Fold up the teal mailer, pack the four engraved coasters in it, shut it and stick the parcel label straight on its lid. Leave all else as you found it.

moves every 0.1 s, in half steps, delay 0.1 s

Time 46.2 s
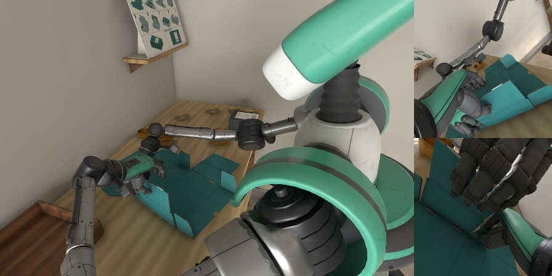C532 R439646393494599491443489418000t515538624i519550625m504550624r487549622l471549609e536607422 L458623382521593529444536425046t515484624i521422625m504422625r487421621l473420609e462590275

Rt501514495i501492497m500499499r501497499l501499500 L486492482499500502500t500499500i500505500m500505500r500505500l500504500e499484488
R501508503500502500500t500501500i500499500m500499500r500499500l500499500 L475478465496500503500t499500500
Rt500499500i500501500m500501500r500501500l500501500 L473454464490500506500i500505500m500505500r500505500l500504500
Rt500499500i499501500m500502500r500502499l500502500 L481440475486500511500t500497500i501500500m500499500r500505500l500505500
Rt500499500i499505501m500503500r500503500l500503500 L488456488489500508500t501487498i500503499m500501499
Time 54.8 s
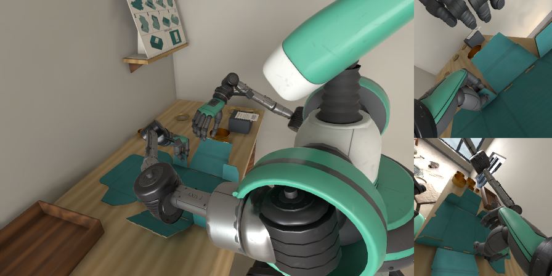C532 R499613432484597480440474424046t515516625i521577625m504577626r488578622l472580609e592609451 L473645442506599509441511420000t519460623i523447626m505449624r488452621l473450609e473592340

R496504500
R494504499
Lt494476489
hold
hold
R529520476506488496500t500505500i500495500m500494500r500495500l500493500 Lt496487495i497509496m500502499r501503499
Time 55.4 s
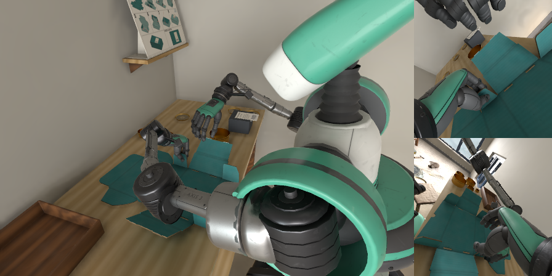C532 R498613431484597480440474424046t515516625i521577625m504577626r488578622l472580609e592609451 L473645443506599509441511420000t519460623i524448626m504450624r488453621l473450609e473592340

R558540450512478493500 Lt500499500i500499500m500500501r500499500
R559548442517478497500t500505500i500495500r500494500 Lt500501500m500499500l500499500
R549550446519486507500t500505499m500499499 Lt500502500i501499500m500498500r500498500l500498500
R541550449523494516500t501512498i500494499m500497499 Lt500502499i500499499m500498499r500498500l500497500
R535550450525498521500t500502500i500498500m500499500e576486486 Lt500502500i500498500m500497500r500497500l500496500
